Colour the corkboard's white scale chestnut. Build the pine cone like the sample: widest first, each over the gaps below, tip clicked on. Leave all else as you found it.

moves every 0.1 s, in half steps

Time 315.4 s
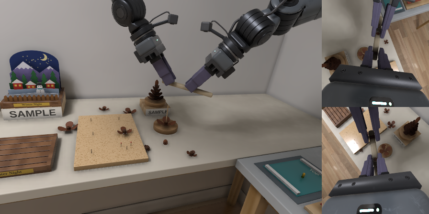C524 R524544389440579512519500598015e639464387 L511542392559580489481501402026e429460343

L496500502
R502500500
R502500500
R510500497 L490494501
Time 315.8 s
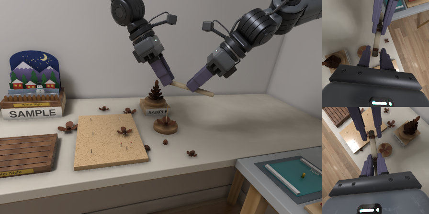C524 R525544389440579512519500598015e640464386 L510542392558581490481501402029e429460344

R520504496500502500500 L476490504500498502492
R530518496500520500500 L457496507494482505500
R538534499500542500500 L444506503487462511500
R538548499498560500500 L432524499478438518500
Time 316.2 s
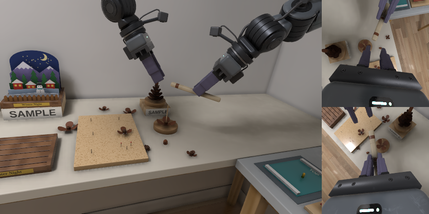C524 R531547389442579521534500594015e644465382 L502542393556583494496496400024e424458340

R540558503498572500500 L424536498474422522500
R540562503500578500500 L422540498472416522500
R544564502500580498500 L422540498472414522500
R546564502498580498500 L420542498474412520500
